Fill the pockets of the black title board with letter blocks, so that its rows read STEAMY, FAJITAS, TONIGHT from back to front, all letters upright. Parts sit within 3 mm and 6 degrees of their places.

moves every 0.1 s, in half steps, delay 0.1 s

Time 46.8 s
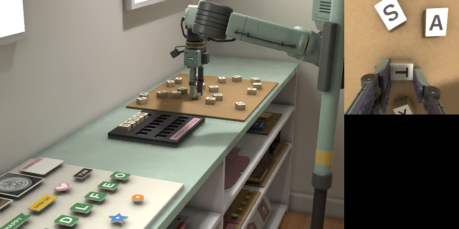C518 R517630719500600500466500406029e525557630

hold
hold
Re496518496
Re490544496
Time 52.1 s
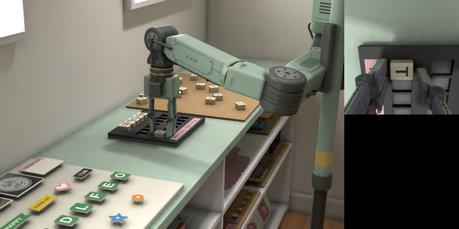C518 R491628620500600500408500538039e562588568

R511468530500494500500
R521472560500492500500
R532480587500488500500e486402516
R544490611500484500500e475400525
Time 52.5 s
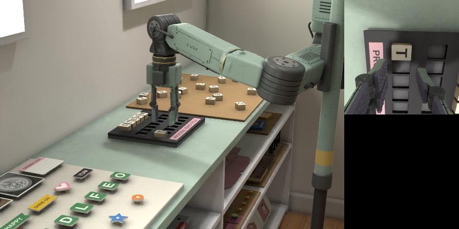C518 R493622627500600500406500535039e560582569

R549496623500482500500e459442539
R551502635502482498500e443482551
R549500635502482498500
R549500631502482500500
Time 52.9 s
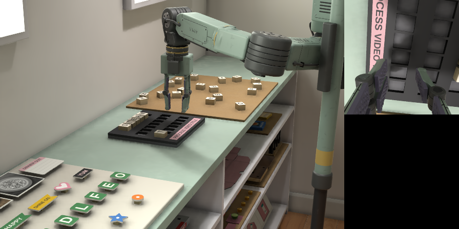C518 R503621652500600499403500523039e551568577

R549500633502482500500
R553502635502482500500
R551500633502482500500
R549498631502482500500
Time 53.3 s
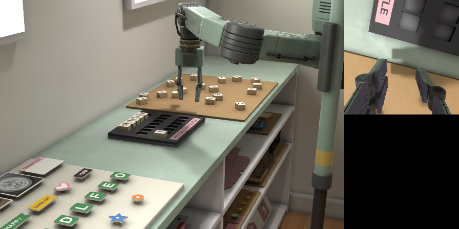C518 R513621679500600499401500510039e538564593

R547500629502482500500
R549502633502482500500
R551504635502482500500
R549508629502482500500e471510631
